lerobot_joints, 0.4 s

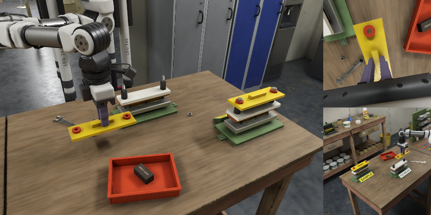R joints 68 96 -83 103 -83 96 -54, 719 -138 952, 1 0 -100, 100 0 1, 14. Torso joints 613. Base. Camera 1266 -254 1343, -74 40 -55, 47 88 1
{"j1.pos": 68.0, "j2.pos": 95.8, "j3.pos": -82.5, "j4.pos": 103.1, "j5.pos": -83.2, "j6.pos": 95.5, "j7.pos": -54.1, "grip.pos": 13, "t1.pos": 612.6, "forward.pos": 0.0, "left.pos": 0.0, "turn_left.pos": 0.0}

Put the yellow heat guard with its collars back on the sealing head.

{"j1.pos": 66.9, "j2.pos": 99.6, "j3.pos": -77.9, "j4.pos": 107.8, "j5.pos": -77.4, "j6.pos": 98.4, "j7.pos": -47.0, "grip.pos": 8, "t1.pos": 612.6, "forward.pos": 0.0, "left.pos": 0.0, "turn_left.pos": 0.0}
